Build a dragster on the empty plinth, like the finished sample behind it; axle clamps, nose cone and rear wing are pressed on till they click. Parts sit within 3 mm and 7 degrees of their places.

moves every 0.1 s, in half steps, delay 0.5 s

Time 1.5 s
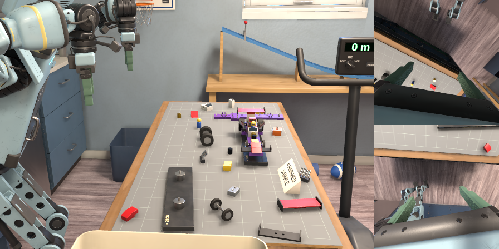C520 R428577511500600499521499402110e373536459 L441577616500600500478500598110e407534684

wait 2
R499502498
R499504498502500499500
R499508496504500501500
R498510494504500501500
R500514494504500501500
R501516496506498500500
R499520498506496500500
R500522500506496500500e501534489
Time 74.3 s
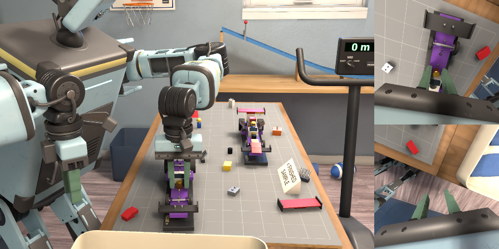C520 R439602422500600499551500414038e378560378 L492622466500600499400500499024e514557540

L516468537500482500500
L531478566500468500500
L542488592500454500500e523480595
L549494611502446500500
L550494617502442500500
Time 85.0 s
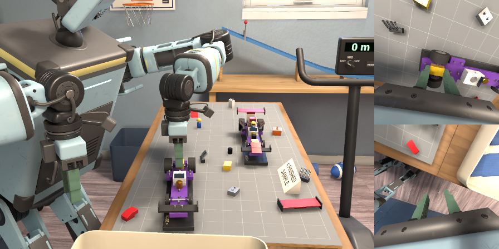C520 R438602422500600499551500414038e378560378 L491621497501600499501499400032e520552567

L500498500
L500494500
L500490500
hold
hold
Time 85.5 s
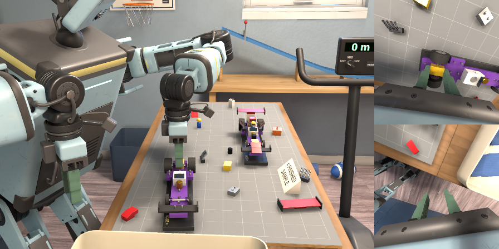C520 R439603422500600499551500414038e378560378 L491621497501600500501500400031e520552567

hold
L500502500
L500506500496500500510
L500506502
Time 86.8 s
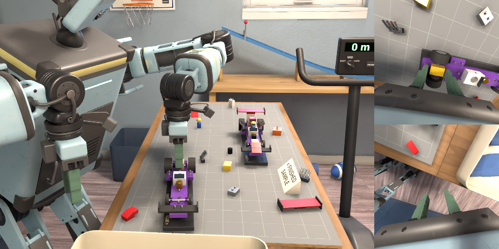C520 R439602422500600499551500414038e378560378 L491621497501600499501499400041e520552567

L538502622500458500500e471514641
L540504624500458500500e461526644
L544504618500458500500e447530636
L548504617502458500500e438536627
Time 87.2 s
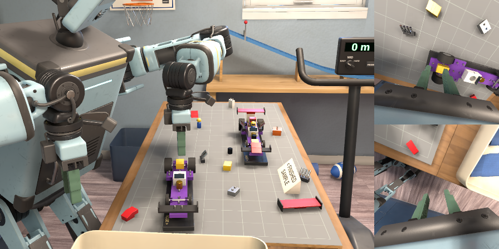C520 R439602422500600500551500414038e378560378 L494614506501600499512499401029e519548582

L546502618502458500500e426540619
L540502624502458500500e414544612
L534502626500456500500e403548601
L530504626500456500500
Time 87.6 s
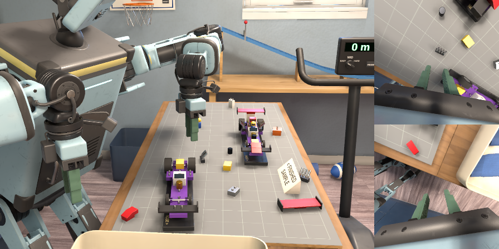C520 R439602422500600499551500414038e378560378 L501614529500600499538499408029e514551605

L534504624502458500500
L538502622502458500500
L542502622502458500500e420540538
L542502624502458500500e433536529
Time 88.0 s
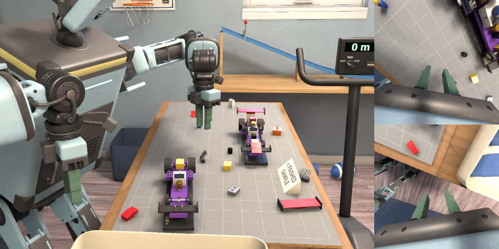C520 R439602422500600500551500414038e378560378 L510614555500600500565500424029e498560631

L542504624502456500500e445528519
L542502624502456500500e455520514
L544502624502458498500e468514508
L544502624502458498500e480508505
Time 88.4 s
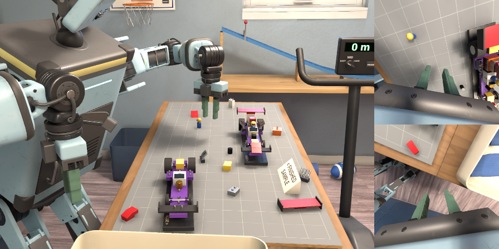C520 R439602422500600500551500414038e378560378 L517615582500600499586500449029e477570647

L542502624502458500500e488502503
L544502626502456500500e500498500
L544500624502456498500e514496497
L544500624504458498500
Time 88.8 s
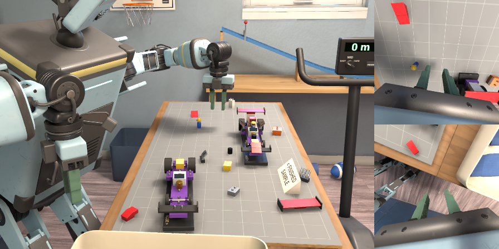C520 R439602422500600499551500414038e378560378 L526616612499600499599501483029e462577652

L542500618504460498500
L537502604502464498500
L528508577502474498500
L520512547504484500500
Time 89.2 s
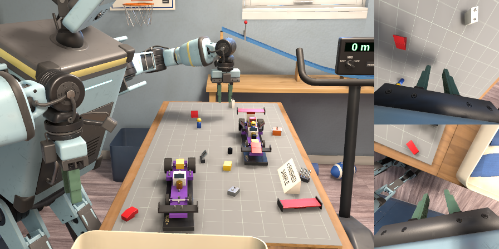C520 R439602422500600499551500414038e378560378 L534617635499600499599501511029e461578653

L511508523
L508502506502498498500
hold
hold
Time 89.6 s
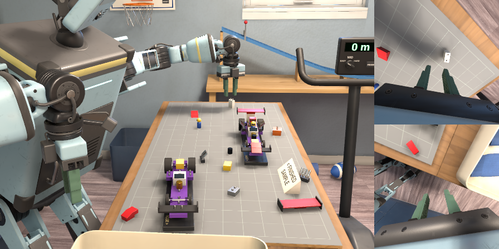C520 R439602422500600499551500414038e378560378 L541617660500600499592501540029e466575652

L500510498500498500500
L498520496500496500500
L498530498500496500500e496512500
L500534500
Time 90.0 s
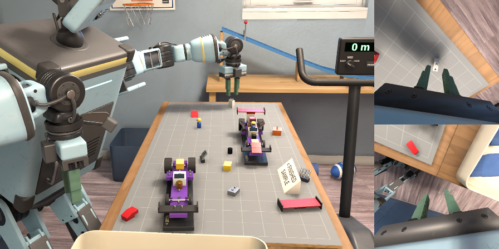C520 R439602422500600499551500414038e378560378 L544619667500600500588500547029e469573651

L500530500
L500522500
L500512498
L500506500
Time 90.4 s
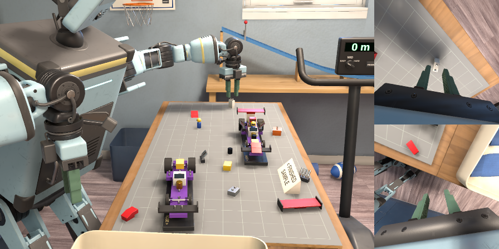C520 R439602422500600499551500414038e378560378 L544621666500600501588500548029e468573651

L500502500
hold
L500500500500500500470
hold
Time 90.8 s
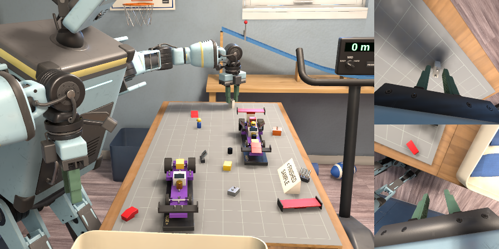C520 R439602422500600499551500414038e378560378 L544627666500600501587500549029e468575651

hold
hold
hold
hold
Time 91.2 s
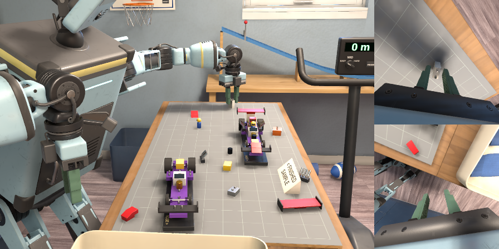C520 R439602422500600499551500414038e378560378 L544628666500600501587500549029e468575651

L500480496
L496462490500504500500
L490456467500512500500
L481460443500520500500
L472462421500530500500e474516507
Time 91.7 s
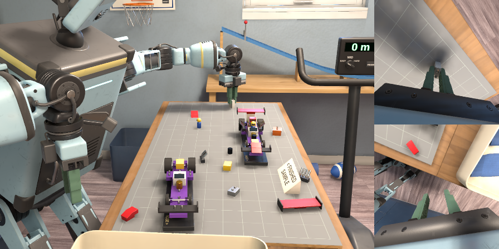C520 R439602422500600499551500414038e378560378 L544628666500600501587500549013e468575651

L467466404498536500500
L463478390498540502500
L460492382500542502500
L460496376500544502500e492508502
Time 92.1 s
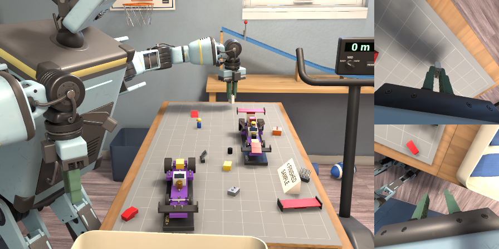C520 R439602422500600499551500414038e378560378 L542621661501600501590499543013e466575651

L458496376498546502500e504506498
L458498376498546502500e510498498
L458498374498546500500e524490493
L460498374498544502500e539484490
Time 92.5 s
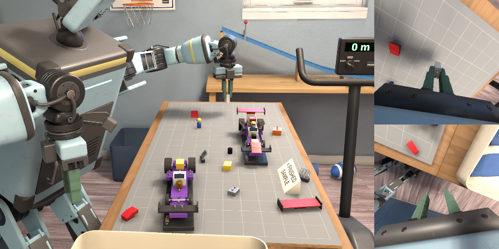C520 R439602422500600499551500414038e378560378 L535615640501600501598499518013e461577653

L460496376498544502500e549480484
L458498376498546502500
L458498374498546500500
L460500374498546502500
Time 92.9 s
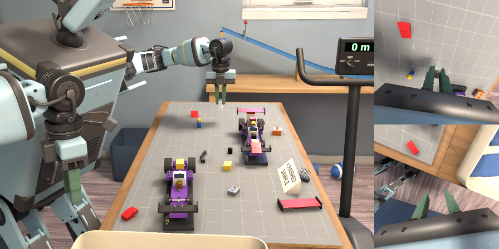C520 R439602422500600499551500414038e378560378 L526614614501600501599499485013e461577653

L466496374498546502500
L474496373500544502500
L476498371500544502500e607446409
L468498370498546500500e597446397
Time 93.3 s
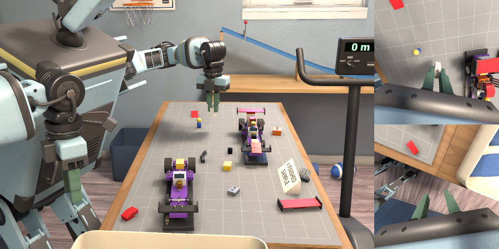C520 R439602422500600499551500414038e378560378 L518613588501600501588499453013e471573650

L458498372498544500500e584448388
L446498379500544502500
L442496383500546502500
L448496381498546500500
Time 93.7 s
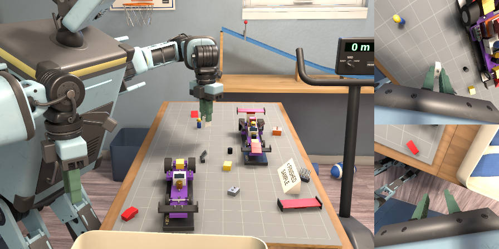C520 R439602422500600499551500414038e378560378 L512613561501600501568500427013e491563638

L456498382498544500500e539474362
L463500394498538502500e524478377
L472502413498530502500
L483514445498520500500
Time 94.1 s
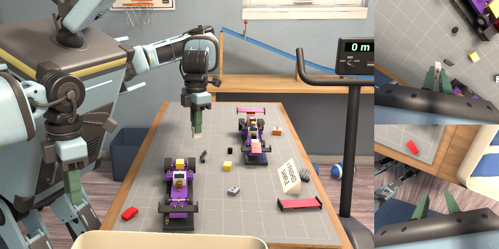C520 R439602422500600499551500414038e378560378 L502612534501600501540500408013e510552613

L491520474498510500500
L498516490
L500506498500500500500
hold
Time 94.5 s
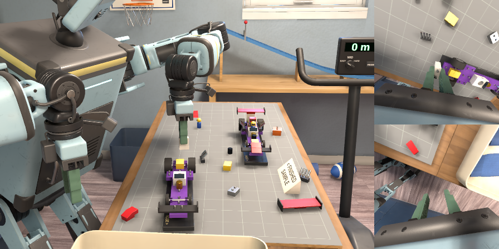C520 R439602422500600499551500414038e378560378 L493612510501600500510500401013e518547585

L500500500
hold
L500504500
L498508500
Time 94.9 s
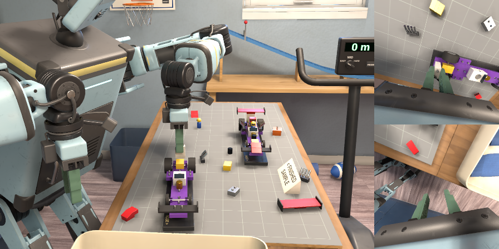C520 R439602422500600499551500414038e378560378 L491615505500600499504499400013e520548576

L498508498500502500500
L500508498
L500510500
L500510500
L500508500
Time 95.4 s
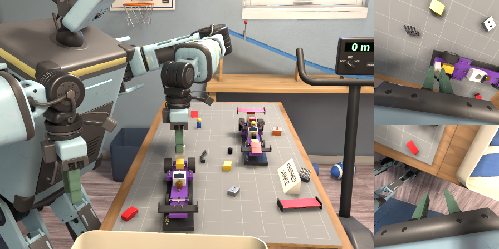C520 R439602422500600499551500414038e378560378 L491615505501600499504499400013e520549576

hold
L500502500
hold
hold
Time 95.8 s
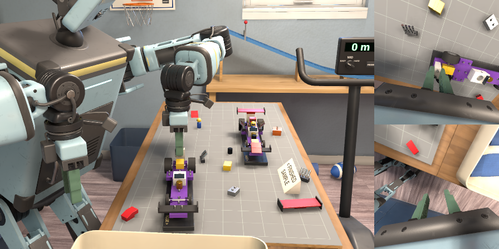C520 R439602422500600499551500414038e378560378 L491617505501600499503499400013e520549575

L500502500500500500510
hold
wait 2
L500488502
L500468502
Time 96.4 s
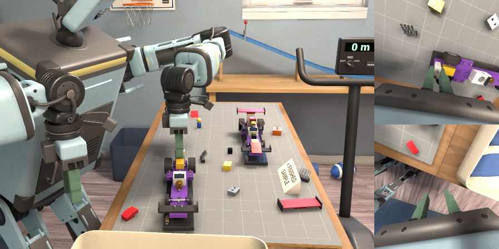C520 R439602422500600499551500414038e378560378 L491618505501600499503499400013e520550575

L508456500500504500540
L520460501500510500540
L544474504500524500540
L574482506500542500540
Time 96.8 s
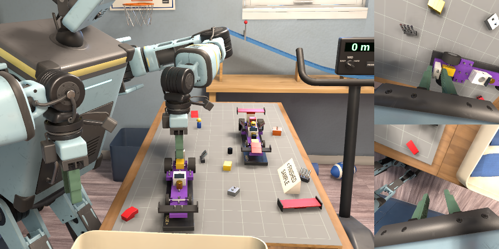C520 R439602422500600499551500414038e378560378 L491618505501600499503499400023e520550575

L598488509500556500540e500514536
L616490512500566500534e499510530
L621490514500570500500
L624488512500572498500
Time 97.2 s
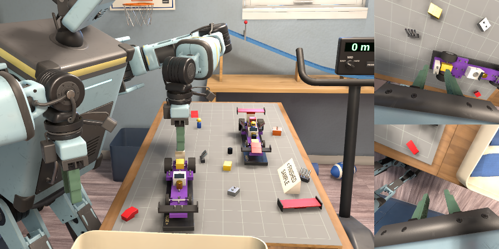C520 R439602422500600499551500414038e378560378 L493611505501600499499499400047e519547577

L624488512500572498500
L624488512500572498500
L622490510500572498500
L618490510500570498500
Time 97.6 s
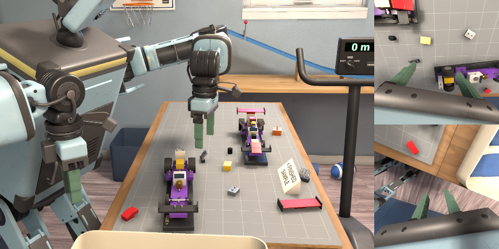C520 R439602422500600499551500414038e378560378 L512608507500600499462499407104e519549584

L602490509500560498500
L574492506500544498500
L544496502500526498500
L518498499500512498500
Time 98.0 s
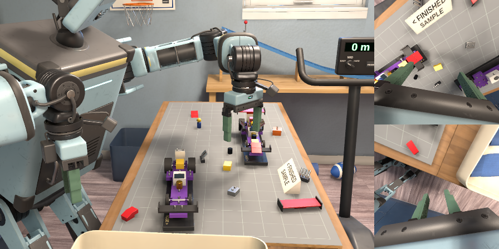C520 R439602422500600499551500414038e378560378 L539605510500600500421499439110e520553585

hold
L500500500
hold
hold
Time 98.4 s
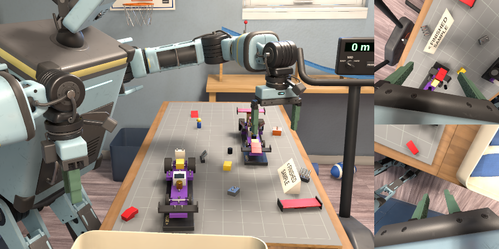C520 R439602422500600499551500414038e378560378 L560603512499600500402499478110e521554579

B500501501
B499503503
B498505505
B498507506
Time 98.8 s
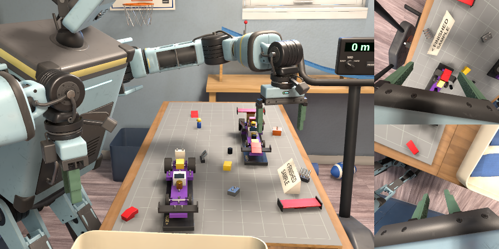C520 R439602422500600499551500414038e378560378 L562603512500600500401500483110e521554577

B498508506
B498508507
B498509508
B497510509
B497510508
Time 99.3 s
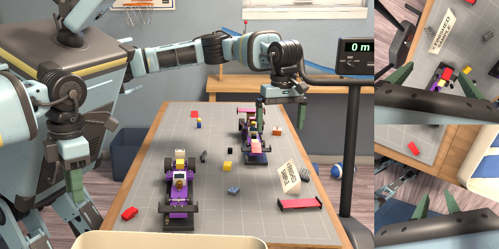C520 R440602423500600500552500415038e379560379 L562603515500600500402500482110e521554580

B497510508
B498509508
B498508508
B498507506
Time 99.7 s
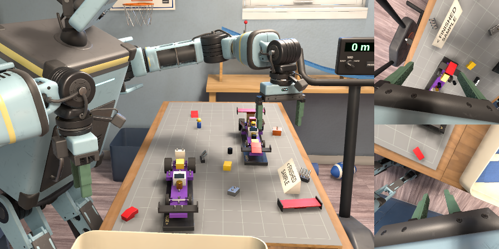C520 R443602428500600499554500416038e383560382 L563603522500600500402500480110e520554586

B499507506
B499506505
B500499500
B502492493
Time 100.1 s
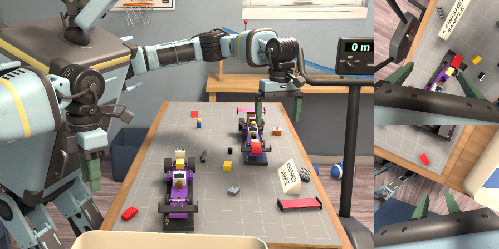C520 R446602434500600499556500417038e388560386 L564603531500600500403500478110e519554593

B503487488
hold
hold
hold
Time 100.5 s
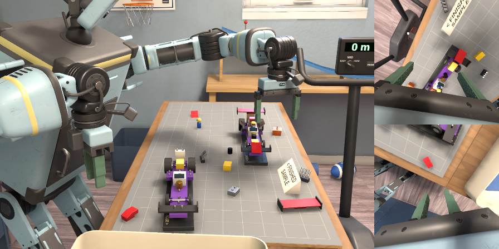C520 R447602437500600499557500418038e390560388 L564603535500600500403500476110e519554597

hold
hold
hold
hold
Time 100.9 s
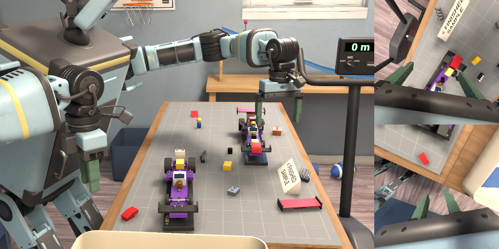C520 R445603431500600500555500417038e386560385 L564603527500600500402500479110e519554591

hold
hold
hold
hold
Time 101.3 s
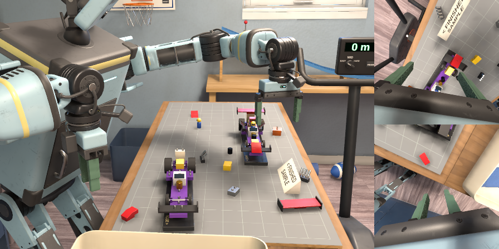C520 R445602433500600499556500417038e387560385 L564603529500600500402500478110e519554592

hold
hold
hold
hold
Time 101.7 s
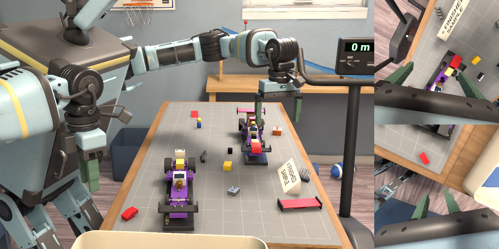C520 R445602432500600499556500417038e386560385 L564603529500600500402500478110e519554592

B500499499
B501497498
B501495496
B501495495
B500500500
B496505508
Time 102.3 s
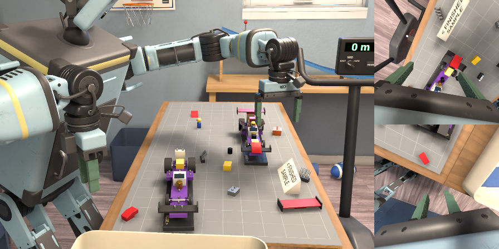C520 R445602432500600499556500417038e386560385 L564603529500600500402500478110e519554592

B488511521
B478518535
B471523546
B469523548
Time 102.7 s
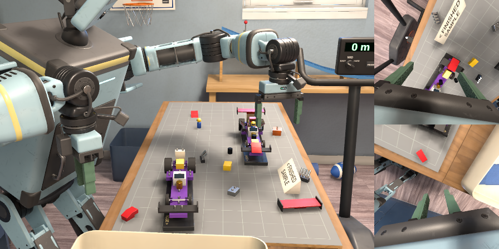C520 R443602430500600500555500416038e385560383 L563603525500600500402500479110e520554589

B474520541
B484513526
B494504510
B500500502
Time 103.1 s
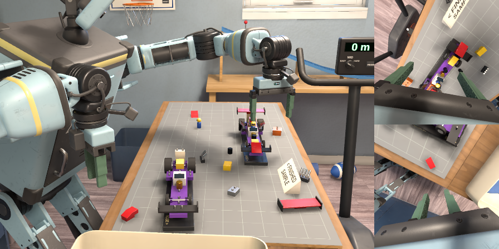C520 R448603441500600500561500421038e390560389 L560603545500600500404500472110e513554601

B502500502
B502502506
B501503509
B501504511
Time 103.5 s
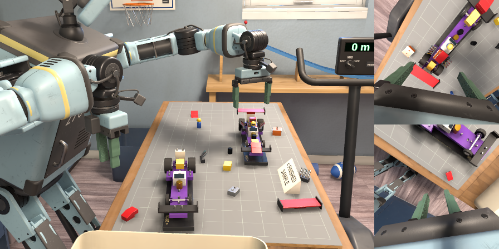C520 R450602459500600499569499427038e401560401 L551603574501600499407500462110e497554627

B501505513
B501506515
B502506516
B502506516
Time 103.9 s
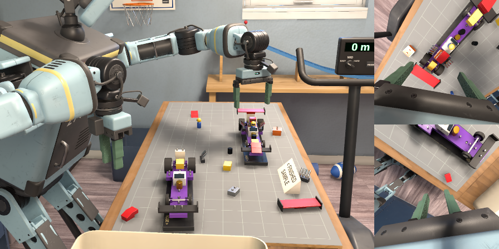C520 R452602459500600499570500428038e403560401 L552603575500600500408500461110e497554628

B502506517
B501506517
B501506517
B502506516
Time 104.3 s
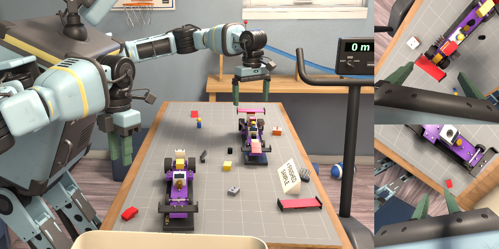C520 R457602463500600499573500431038e409560404 L551603583500600500410500457110e495554634

B502506515
B502505514
B501505513
B501504511
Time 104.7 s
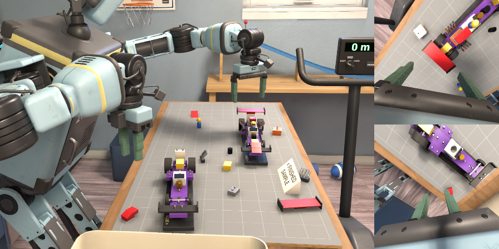C520 R462602469500600499576500435038e418560407 L551603594500600500412500453110e491554642

B501503508
B501502506
hold
B500501503
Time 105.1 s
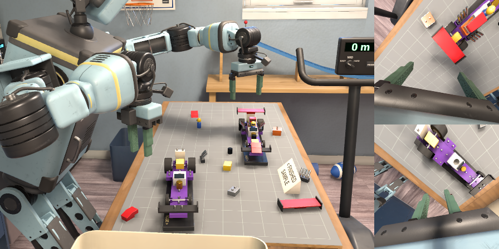C520 R468602475500600499579500439038e427560412 L550603604500600500414500448110e488554650

B501504509
B502508522
B503514537
B505519550
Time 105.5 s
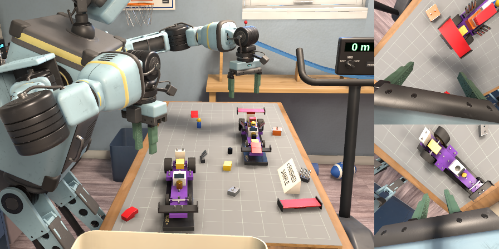C520 R469602478500600499580500440038e430560413 L549603608500600500415500447110e486554653

B506523561
B506525568
B506527573
B506527573
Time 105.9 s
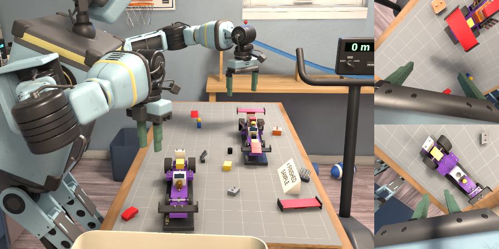C520 R473602483500600500583500444038e435560416 L547603617500600500418500443110e484554657

B506526570
B506524565
B505520556
B504516545
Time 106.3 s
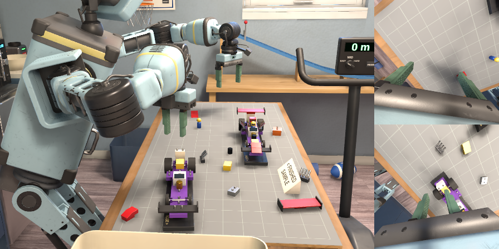C520 R490602514500600499593500463038e469560442 L534603660500600500432500427110e461554687

B503512532
B501506517
hold
hold
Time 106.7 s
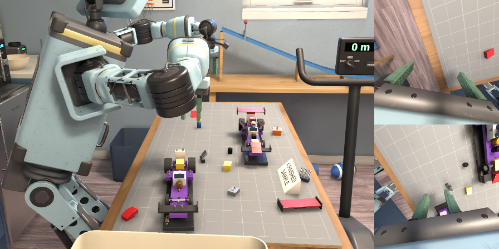C520 R499602541500600499598500480038e488560463 L516603693500600500446500416110e443554705

hold
hold
hold
hold
